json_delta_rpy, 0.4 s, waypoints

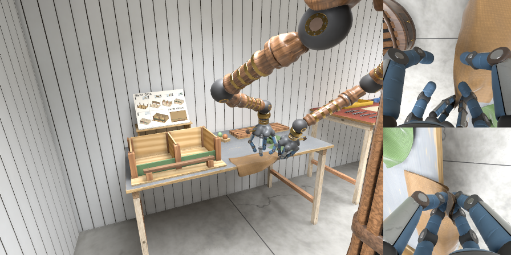R 678 -169 30, 47 -1 -88, -61 72 -33, 4, tips 0 -10 179, 12 5 181, 2 13 183, -9 -2 183. L 635 21 120, 0 0 -100, 72 70 0, 72, tips 0 46 179, 46 0 179, 0 -46 179, -46 0 179. Base. Camera -411 789 683, 92 -27 -30, -31 -95 -7

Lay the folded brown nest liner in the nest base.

{"right": {"position": {"x": -13.4, "y": 0.4, "z": -1.4}, "rotation": {"roll": -0.2, "pitch": -0.4, "yaw": 0.0}, "grip": 0.00, "thumb": {"thumb_x": 0.0, "thumb_y": 32.7, "thumb_z": -23.8}, "index": {"index_x": -49.3, "index_y": -4.8, "index_z": -43.1}, "middle": {"middle_x": -1.5, "middle_y": -51.8, "middle_z": -45.4}, "ring": {"ring_x": 51.5, "ring_y": 1.5, "ring_z": -44.5}}, "left": {"position": {"x": 0.8, "y": -0.2, "z": -0.7}, "rotation": {"roll": 0.0, "pitch": 0.1, "yaw": 0.0}, "thumb": {"thumb_x": 0.0, "thumb_y": -0.4, "thumb_z": -0.1}, "index": {"index_x": 0.1, "index_y": 0.0, "index_z": -0.1}, "middle": {"middle_x": 0.0, "middle_y": -0.1, "middle_z": -0.1}, "ring": {"ring_x": -0.1, "ring_y": 0.0, "ring_z": -0.1}}, "base": {"forward": 12.9, "left": 0.0, "turn_left": 0.0}}
